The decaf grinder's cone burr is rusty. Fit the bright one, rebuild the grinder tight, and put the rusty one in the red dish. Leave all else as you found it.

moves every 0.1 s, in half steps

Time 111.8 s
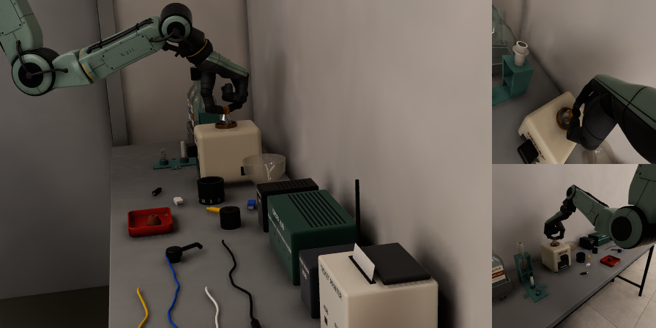C516 R486591683500600501584500554006t518537628i524572630m508552579r487549570e381557671

R496500498498568500500
R496500498498564502500t508522489m500501498r500501498
R496502498498560502500
R496502498498560500500
R496502498498560500500
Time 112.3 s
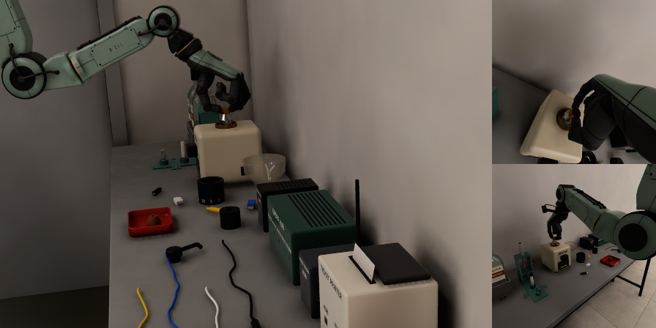C516 R485591683501600500600499492006t515538628i527572631m508553577r486551567e373559675

R496502498500560502500t511521489i502479487m500501499r500501500
R500500500500500500500
R500500498t514521488
hold
hold
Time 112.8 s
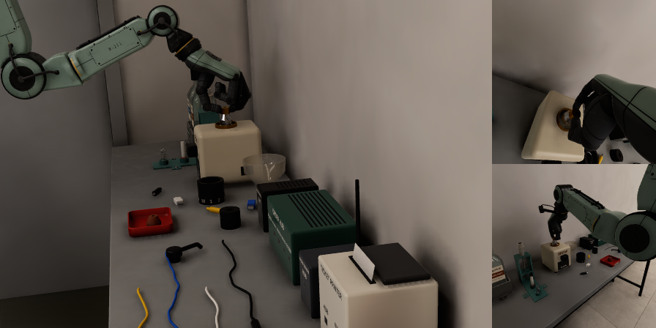C516 R486591683502600501599498488007t516538628i524572631m508554576r486552567e372560676

hold
Rt511521489i504481488
Rt506511495i501490495
R498498498t500499500i500499500
Ri500501500
hold
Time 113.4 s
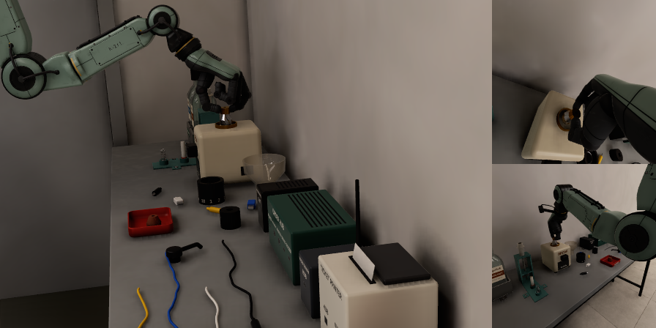C516 R485591683502600500599498488008t515537629i524573631m508554576r486552567e372560676

R500498500t500499500i500501500
R500492502t500498500i500502500
R500472502500500494500t501494501i500506499m500500501r500499501
R500452500501500486500t504492500i499511499m500499506r500498506
R498444500502500476500t505494500i499508499m500498509
